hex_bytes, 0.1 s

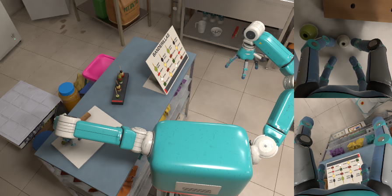R 436 878 885, 0 100 0, -99 0 12, 126, tips 0 -73 123, 72 0 123, 0 72 123, -72 0 123. L -511 1289 719, 1 100 1, -17 -1 99, 43, tips 0 29 123, 29 0 123, 0 -28 123, -28 0 123. Base. Camera 1313, -4 78 62, 100 5 0

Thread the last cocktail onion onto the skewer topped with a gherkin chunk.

8008008008008008000008008008008008008008008008008008008007FF80278D804801824A91800800800800800800800800800800800800800800800
